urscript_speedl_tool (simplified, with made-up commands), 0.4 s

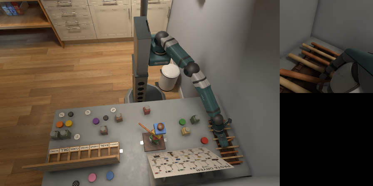R 623 1083 238, 37 93 1, 8 -2 -100, 0, tips 15 34 124, 20 55 125, 6 44 67. Base. Camera 1115, 3 86 51, 100 -3 0

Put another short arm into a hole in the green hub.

speedl(in_tool([-0.017, 0.028, -0.120, 0.01, 0.15, 0.35]), a=5)
rq_move(255)
set_thumb([0.003, 0.001, -0.001])
set_index([0.000, 0.000, 0.000])
set_middle([0.000, 0.003, -0.005])
set_base([0.000, 0.000, 0.000])
